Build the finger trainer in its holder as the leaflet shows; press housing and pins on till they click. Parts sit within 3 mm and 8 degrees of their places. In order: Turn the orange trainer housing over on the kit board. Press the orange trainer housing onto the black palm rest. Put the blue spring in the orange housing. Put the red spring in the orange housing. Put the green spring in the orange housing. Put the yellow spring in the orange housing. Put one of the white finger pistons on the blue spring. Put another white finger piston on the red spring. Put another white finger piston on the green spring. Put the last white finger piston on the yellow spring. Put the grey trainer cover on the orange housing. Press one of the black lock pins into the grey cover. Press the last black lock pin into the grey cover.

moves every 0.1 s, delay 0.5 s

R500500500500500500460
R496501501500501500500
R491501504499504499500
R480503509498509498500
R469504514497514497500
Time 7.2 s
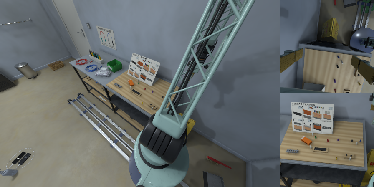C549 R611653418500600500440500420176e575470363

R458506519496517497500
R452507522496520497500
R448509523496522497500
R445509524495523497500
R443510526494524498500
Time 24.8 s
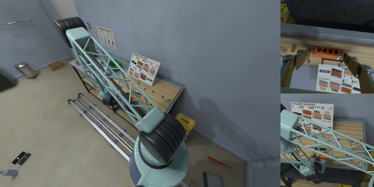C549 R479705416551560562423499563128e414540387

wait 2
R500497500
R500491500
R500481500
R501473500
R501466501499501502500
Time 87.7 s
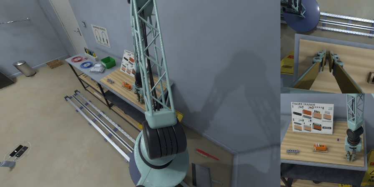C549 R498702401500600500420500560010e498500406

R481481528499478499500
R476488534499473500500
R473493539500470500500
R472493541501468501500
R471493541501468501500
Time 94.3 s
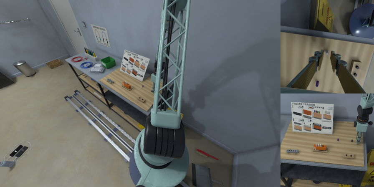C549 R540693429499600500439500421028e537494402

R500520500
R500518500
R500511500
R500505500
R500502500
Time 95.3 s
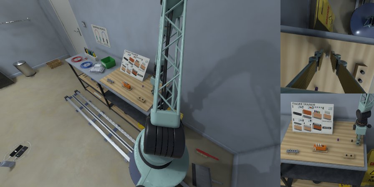C549 R540702429500600500439500420028e537501409

hold
hold
hold
hold
R500496500
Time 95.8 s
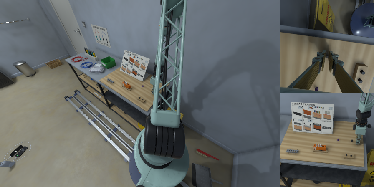C549 R540702429500600500439500420010e537501409

R499490500
R493483502
R485480505
R472479510
R461480514
R450484517
R444488519
R441490520
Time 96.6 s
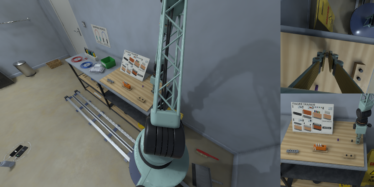C549 R539698430500600500439500420010e536498406

R441490519
R441489519
R440490520
R441490520
R442491520
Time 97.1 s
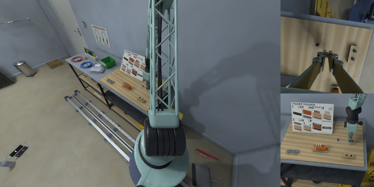C549 R518689437501600500439501421010e518492402

R444492518
R448496517
R459501514
R471505510
R485508505
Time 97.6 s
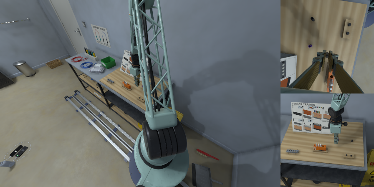C549 R488684447502600500439501421010e496492399

R494508502
R499505501
hold
hold
R500501500
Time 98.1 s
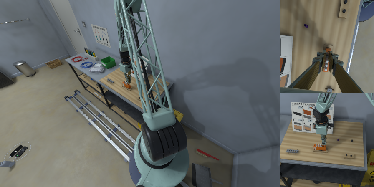C549 R465682454502600499439500420010e482496399

R500502500
R500504500
R500505501
R499507501
R499508500
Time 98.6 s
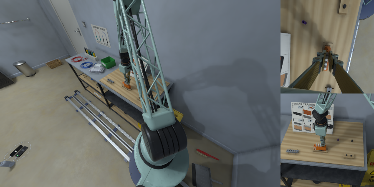C549 R463684455500600500439500420010e481497400

R500507500
R500505500
hold
hold
hold
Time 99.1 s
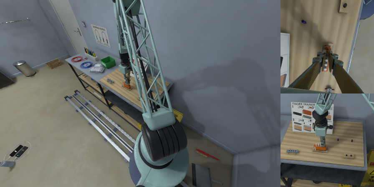C549 R463686455500600500439500420010e481499401

R500500500500500500517
hold
hold
hold
hold
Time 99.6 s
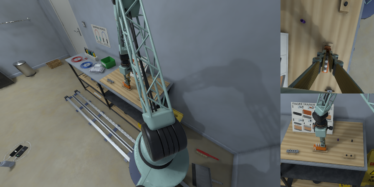C549 R463688455500600500439500420010e481500402

hold
R500498500
R500493500
R500485500
R500475500
R495470502
R488471506500499500500
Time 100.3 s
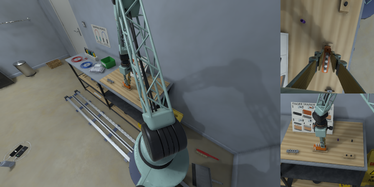C549 R463688455500600500439500420027e481500402

R476482512500499500518
R465495519499499499500
R455507524499499499500
R449515527
R447517527501499501500
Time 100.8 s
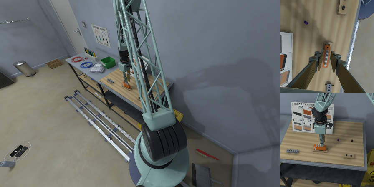C549 R461678456500600500439500420027e482494397

R445518528501498501500
R445519529
R445519529
R446519529502499502500
R447519528503498502500
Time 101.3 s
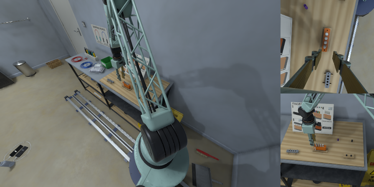C549 R441678466501600499441500419045e471500398

R452520525
R460519521502499502500
R472515515
R484511509
R493507504
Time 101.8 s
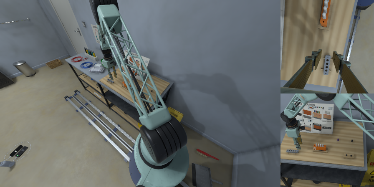C549 R413686481502600498443499418045e455520405

hold
hold
hold
R501504500
R500510500
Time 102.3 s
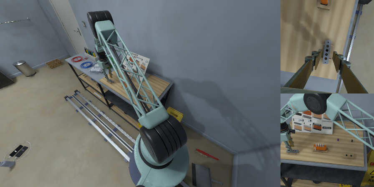C549 R398694488502600498444500417045e445537409

R500518501
R500522501
R501519500
R501512500
R500504500
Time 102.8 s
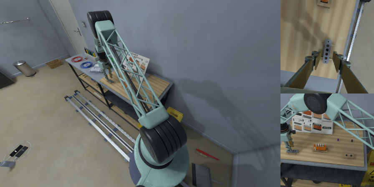C549 R398695489500600500444500417045e445537409

hold
hold
R500500500500500500475
hold
hold
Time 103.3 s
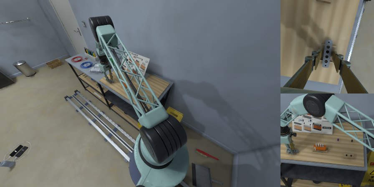C549 R398703489500600500444500417045e444543412

hold
hold
hold
hold
R500500500500500500504
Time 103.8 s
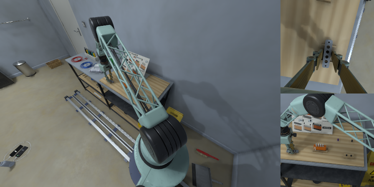C549 R398704489500600500444500417031e444543412

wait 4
R500495500
R500488500
R501476499
R503467498
R512463494500500500500
R522466489
R536474482499501500500
R547480477
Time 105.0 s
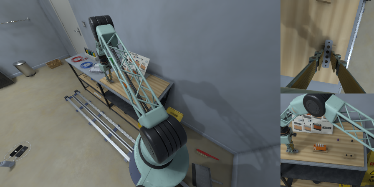C549 R398702489500600500444500417027e444541411

R555486473498502499500
R558488471
R559489471498502498500
R560490471
R558491471497501498500
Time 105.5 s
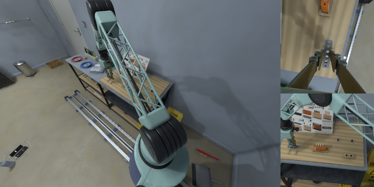C549 R407686485499600502443501418027e451524406

R554494473497501498500
R543499479498502498500
R532505484
R518508492
R508508497
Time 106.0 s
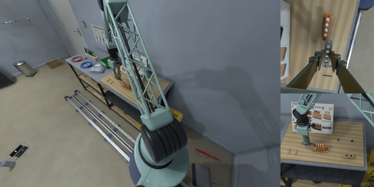C549 R436679470499600502441501419027e468504400

R502505500
R500503500
hold
hold
hold
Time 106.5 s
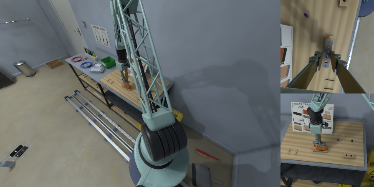C549 R456679460499600501440500420027e478496398

R500501500
R500505501
R500508501
R500511500
R500513499
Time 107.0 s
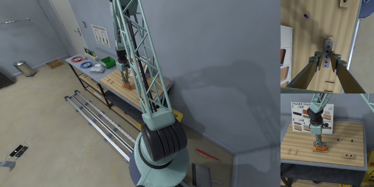C549 R456681460500600500440500420027e478498399

R500515500
R500514500
R500509500
R500506500
hold
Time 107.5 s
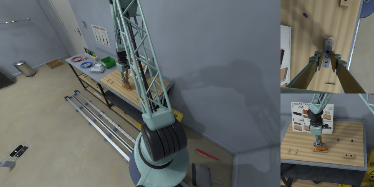C549 R456684460500600500440500420027e477500401

hold
hold
hold
R500500500500500500518
hold
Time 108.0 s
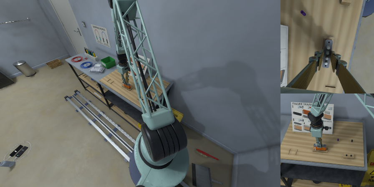C549 R456690460500600500440500420027e476503403

hold
hold
hold
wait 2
R500496500
R500490500
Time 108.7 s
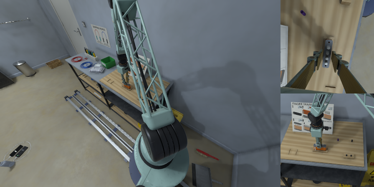C549 R456690460500600500440500420042e476504403

R500479499
R501472498
R506470494
R512476486499500500484
R521490476
R528502468
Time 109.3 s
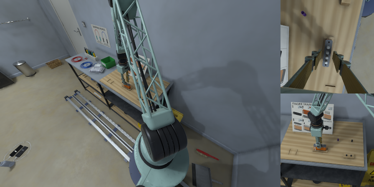C549 R456687460500600500440500420045e477502403

R535514461
R537518457
R539521455
R539521456
R539521456
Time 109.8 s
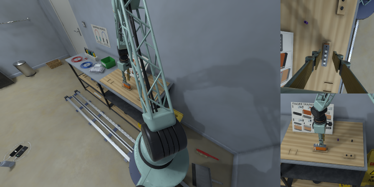C549 R462677453500600501440501420038e481492395

R538520456
R533518461
R527515467
R519511477
R511507486
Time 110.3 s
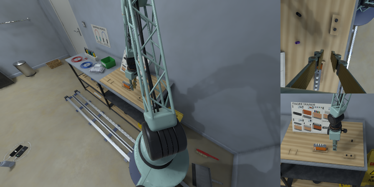C549 R482686431499600501440501420029e490489395

R505503494
hold
hold
hold
hold
